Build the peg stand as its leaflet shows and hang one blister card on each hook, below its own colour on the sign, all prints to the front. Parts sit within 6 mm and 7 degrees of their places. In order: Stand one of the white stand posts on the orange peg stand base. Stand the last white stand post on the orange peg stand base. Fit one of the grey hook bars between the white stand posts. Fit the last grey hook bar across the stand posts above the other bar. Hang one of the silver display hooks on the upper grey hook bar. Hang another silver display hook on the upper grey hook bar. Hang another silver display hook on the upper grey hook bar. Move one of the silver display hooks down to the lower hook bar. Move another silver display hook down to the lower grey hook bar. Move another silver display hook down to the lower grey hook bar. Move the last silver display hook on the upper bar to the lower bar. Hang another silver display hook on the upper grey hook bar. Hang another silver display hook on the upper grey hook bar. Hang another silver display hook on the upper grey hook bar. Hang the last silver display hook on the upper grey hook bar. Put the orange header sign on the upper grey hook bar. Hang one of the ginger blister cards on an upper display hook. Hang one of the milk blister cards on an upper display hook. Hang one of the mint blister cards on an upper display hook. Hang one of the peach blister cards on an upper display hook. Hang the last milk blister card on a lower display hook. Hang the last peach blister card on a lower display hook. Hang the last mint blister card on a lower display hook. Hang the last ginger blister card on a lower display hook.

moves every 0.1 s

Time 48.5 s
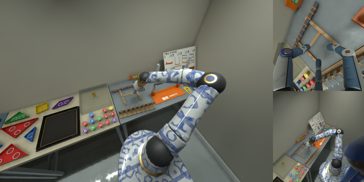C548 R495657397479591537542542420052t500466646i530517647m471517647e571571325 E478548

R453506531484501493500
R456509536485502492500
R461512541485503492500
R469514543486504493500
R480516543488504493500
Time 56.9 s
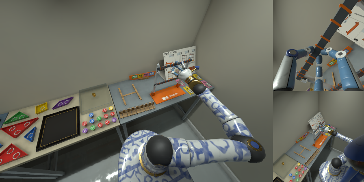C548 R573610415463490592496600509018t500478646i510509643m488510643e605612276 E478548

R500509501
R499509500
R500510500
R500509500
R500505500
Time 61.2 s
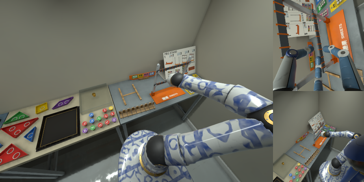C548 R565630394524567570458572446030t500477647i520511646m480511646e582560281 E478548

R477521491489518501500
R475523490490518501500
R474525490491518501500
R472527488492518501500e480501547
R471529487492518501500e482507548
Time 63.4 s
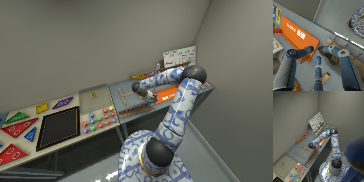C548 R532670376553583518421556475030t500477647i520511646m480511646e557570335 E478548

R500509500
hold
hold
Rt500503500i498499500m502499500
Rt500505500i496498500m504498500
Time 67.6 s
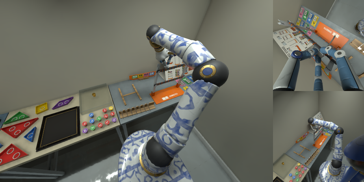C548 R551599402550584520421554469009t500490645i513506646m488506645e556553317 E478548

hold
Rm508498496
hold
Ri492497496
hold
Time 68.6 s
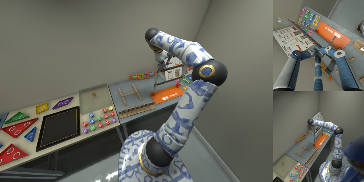C548 R550602404552583523424556468009t500490645i513506646m488506645e557554319 E478548

R499519502m508498496
R500515499
R501510498
R501505499
Rt500501500
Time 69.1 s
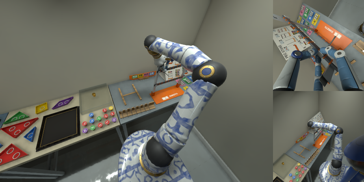C548 R550609405553582523425557467009t500490645i513506646m488506645e558556320 E478548

hold
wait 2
Ri496499498m504499498
Rt500500499i499500500m501500500
Rt500499500i501501500m499501500
Rt500498500i501501500m499501500
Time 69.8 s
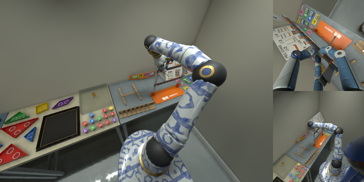C548 R550609404553582523425557467011t500489645i514507646m487506646e558556320 E478548

Rt500497501i502501500m498501500
Rt500496501i502501500m498502500
Rt500490501i506504500m494504500
Rt500489501i505503501m495504501
Rt500493501
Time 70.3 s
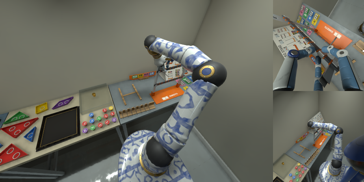C548 R550609404552582523425557467025t500479646i518510646m482510646e558556320 E478548

Ri501502501
hold
hold
R500485498i501500500
R501470495
R501465481e499487481
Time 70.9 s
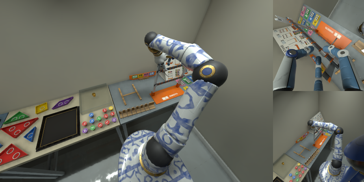C548 R551603404552582523425557467030t500477647i520511647m481511647e557554318 E478548

R501471468500501501500
R494490461500502501500
R484513462
R478532471499502500500
R477543480499502501500e500501503
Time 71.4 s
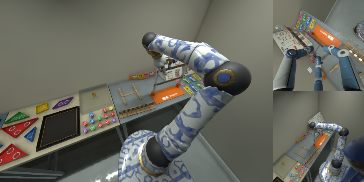C548 R545602386553582523424557469030t500477647i520511647m481511647e557547305 E478548

R477548487499502501500e500505513
R478549490499502501500e498507518
R479549492e496509521
R480550493499501502500e496511523
R481550493499502502500e495513526
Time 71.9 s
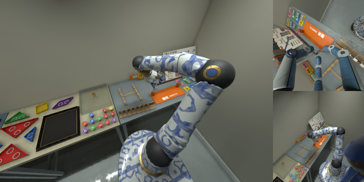C548 R535626381553582521423557471030t500477647i520511647m481511647e556551314 E478548

R482550492500502501500e495516529
R483550492500502501500e495518530
R484549492e494520530
R487546491500501501500e494521527
R489542491500502501500e494520524
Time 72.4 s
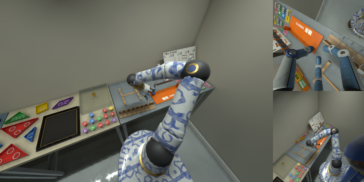C548 R525655376553582519422557474030t500477647i520511647m481511647e552561330 E478548

R492532492e495517519
R495522494
R498511497500500501500
hold
R500500500
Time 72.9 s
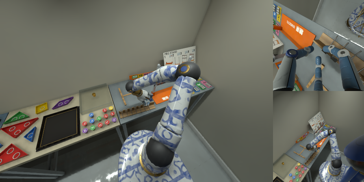C548 R522666374553583518421556475030t500477647i520511647m481511647e550567336 E478548

hold
hold
R500499500
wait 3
R501507499
R501514498499501500500
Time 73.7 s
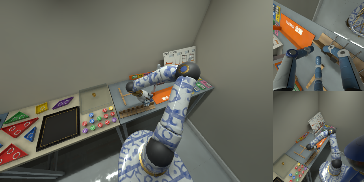C548 R522667374553583518421556475030t500477647i520511647m481511647e550567337 E478548

R501517498
R501515499
R501509499
hold
hold
Rt500503500i497498500m502499500
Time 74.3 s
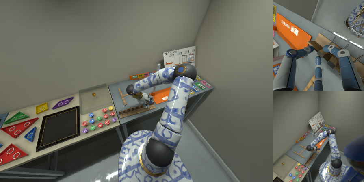C548 R523673373553583517421556475030t500477647i520511647m481511647e550570340 E478548

Rt500505500i495497500m504498500
Rt500505500i495497500m504498500
Rt500505500i494497500m505498500
Rt500505500m505497500
Rt500502499i497499498m502499499
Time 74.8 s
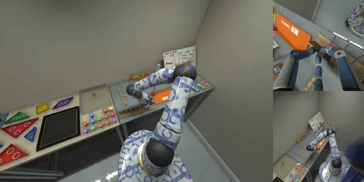C548 R523673373553583517421555475015t500485647i514507647m486508647e550570340 E478548

Rt500505498i493496496m506496497
Rt500506497i491495495m508495495
Rt500505498m508496496
hold
hold
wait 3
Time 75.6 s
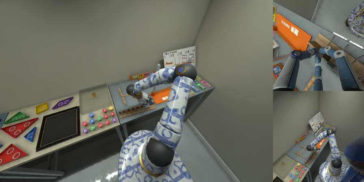C548 R523673373553583517421555475009t500489645i512505645m487506645e550570340 E478548

R500490500e501496496
R499481500e502491492
R500479500i492498497e501488490
R500481500e500489490
R500488500
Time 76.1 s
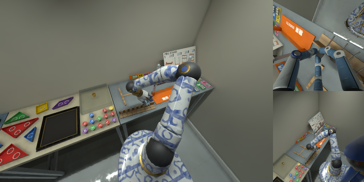C548 R523665373553583517421555475009t500489645i512505646m487506645e551566336 E478548

hold
R500500501500500499500
hold
hold
R508485501
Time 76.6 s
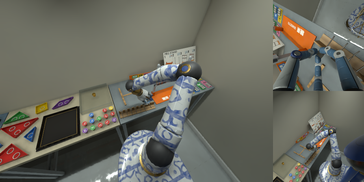C548 R523664373553583517421556475009t500489645i512505646m487506645e550565335 E478548

R516469503499499501500e513481474
R523457504e517477465
R526453505499499501500e516477461
R527451505499498501500e514478460
R527450505e511482462
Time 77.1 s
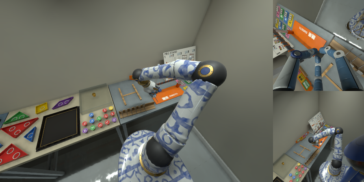C548 R534642376551584517420554472009t500489645i512505646m487506645e558554317 E478548

R528451505500499500500e509486465
R528451506499499500500e508490469
R529451508499499500500e508493475
R529452511500499500500e507497481
R530454515500499500500e505499489
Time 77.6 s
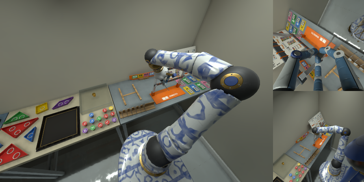C548 R549616379549586518420552470009t500489645i512505646m487506645e563549301 E478548

R530457521500499501500e503502499
R529464531i491499496e502506513
R528473539500499500500
R522485545501499500500
R516494545501499500500i492498496m508499497
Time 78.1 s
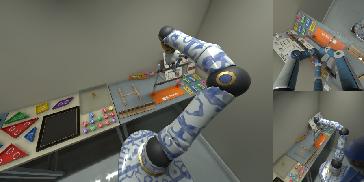C548 R564599396546587518419549468009t500489645i511505646m487506645e563553309 E478548

R511500537501499500500
R506502526
R503502513
R501501505
Rt500501500
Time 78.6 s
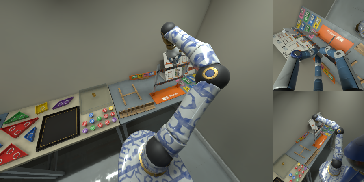C548 R567600408545587518419549468009t500489645i511505646m487506646e562558319 E478548

R499500501501500500500
R499500500
Rt500501499
hold
hold
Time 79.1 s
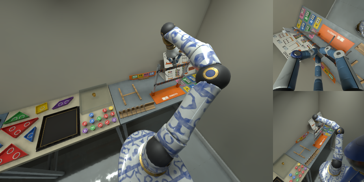C548 R567600408545587519419549468009t500489645i511505646m487506646e562558319 E478548

R496507506500500498500
R493514510500499497500
R494518508500499498500
R498517502
R500514499e506505500
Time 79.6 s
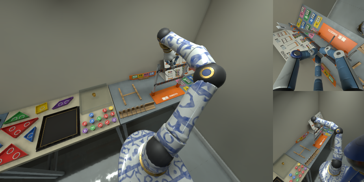C548 R565607411548586519421552467009t500489644i511505646m487506646e561560322 E478548

R500510498e506504500
R500506499
hold
R501501500
hold
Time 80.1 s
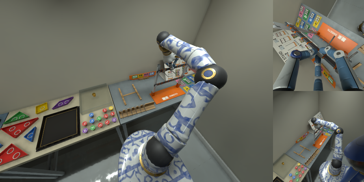C548 R565609410548586520421552468009t500489644i511505646m487506646e563561322 E478548

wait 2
Ri496499498m504499498
Rt500501500i499500500m501500500
Rt500499500i501501500m499501500
Rt500498500i501501500m499501500
Rt500497500i502501500m498501500
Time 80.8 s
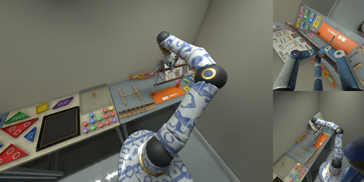C548 R565609410548586520421552467012t500488644i513506646m485506646e563561322 E478548

Rt500496501i502501500m498502500
Rt500491501i506504500m495504500
Rt500489502i506505500m496504500
Rt500491502
Rt500497502i503503501
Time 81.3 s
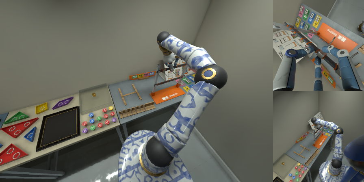C548 R565610410548586520421551467029t500476646i519510646m481510646e563561322 E478548

Rt500501501
hold
hold
hold
R499485498
R498471493
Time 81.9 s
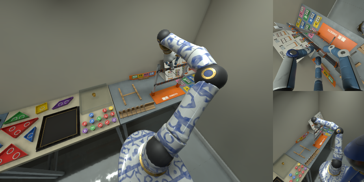C548 R565605409548586520421551467030t500477647i520511647m480511646e562560321 E478548

R497470477
R494478462
R488491453500500500500e505480459
R481504453e505484461
R476518459499501501500e502489470
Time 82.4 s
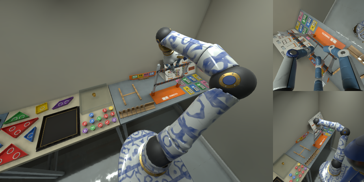C548 R559599389548585521421552468030t500477647i520512647m480511646e563550304 E478548

R471528466e499493482
R469536475499501501500e497496495
R468541481499502500500e495498505
R468543486
R469543490
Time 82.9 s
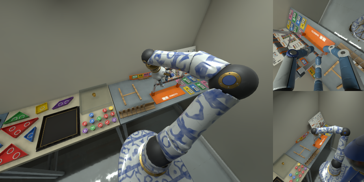C548 R542620378549585520421553470030t500477647i520512647m480511646e560548302 E478548

R470544492500501501500
R470544493500502500500e489508529
R470544494e489512534
R471545495500501500500e488515536
R472545494500502500500e486518538
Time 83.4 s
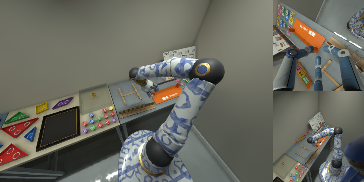C548 R526644375551584519421555472030t500477647i520512647m480511646e553552318 E478548

R472544493500502500500e484521538
R474541493500501500500e483521535
R476537493500501500500e483521531
R482529494500501500500e485518524
R487521496e489514516
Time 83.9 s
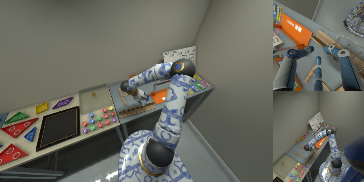C548 R514663371553583517421556474030t500477647i520512647m480511646e544563336 E478548

R493510497e495507508
R498503499500500500500
hold
hold
hold
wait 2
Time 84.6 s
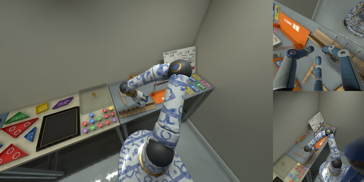C548 R513665371553583517421556474030t500477647i520512647m480511646e542565339 E478548

R501508499
R501516498501501501500
R501518498
R501515499500500500500
R500509500
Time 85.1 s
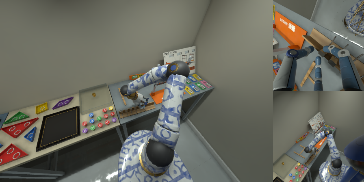C548 R514671370553583517421556475030t500477647i520512647m480511646e541569342 E478548

hold
hold
Rt500504500i497499500m502500501
Rt500506500i495497500m506497501
Rt500506500m504498501
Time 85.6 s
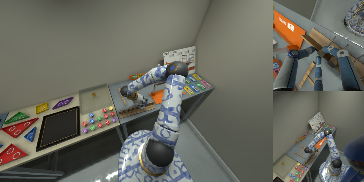C548 R514673370553583517421556475023t500482647i517510647m483510647e541569342 E478548

Rt500506500i495497500m505497500
Ri495497500m505497500
Rt500504498i495497498m506497497
Rt500501500i498499500m502499500
Ri498499499m502499499
